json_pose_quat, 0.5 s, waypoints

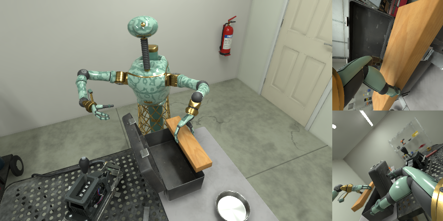R 434 -135 224, -9 100 -3, 99 9 6, 81, tips 13 -10 103, 18 89 104, 3 90 105. L 533 278 165, 39 26 -88, -50 86 4, 73, tips 13 -5 105, 17 -92 101, 4 -90 105. Camera 1246 292 905, -77 -12 -63, -12 99 -4
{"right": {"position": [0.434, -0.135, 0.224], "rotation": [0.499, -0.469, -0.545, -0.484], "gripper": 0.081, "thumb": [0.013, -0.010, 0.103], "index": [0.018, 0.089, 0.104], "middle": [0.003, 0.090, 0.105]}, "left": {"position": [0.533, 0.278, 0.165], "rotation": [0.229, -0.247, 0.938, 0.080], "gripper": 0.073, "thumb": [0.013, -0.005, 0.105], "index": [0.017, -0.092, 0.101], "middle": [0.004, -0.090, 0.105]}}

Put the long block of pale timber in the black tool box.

{"right": {"position": [0.434, -0.137, 0.224], "rotation": [0.498, -0.469, -0.545, -0.485]}, "left": {"position": [0.584, 0.191, 0.166], "rotation": [0.231, -0.236, 0.941, 0.076], "gripper": 0.058, "thumb": [0.015, -0.047, 0.094], "index": [0.017, -0.074, 0.105], "middle": [0.003, -0.072, 0.106]}}
